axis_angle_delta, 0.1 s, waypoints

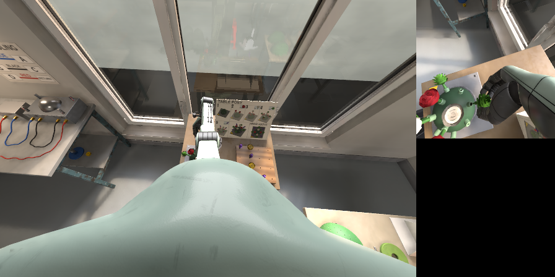R 580 85 83, -71 -21 -67, 44 60 -66, 32, tips 19 29 148, 31 79 150, 8 80 149, -14 52 67. Base. Camera 96 4 943, 49 3 -87, 6 -100 0

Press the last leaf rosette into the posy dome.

position: -0.6 0.1 -0.4; rotation: -0.76 -0.23 -0.61 0.7; gripper: 1.8; thumb: 0.4 3.4 -1.1; index: -0.3 -1.8 -0.6; middle: -0.1 -1.5 -0.5; ring: 0.0 0.0 0.0
base: 0.0 0.0 0.1
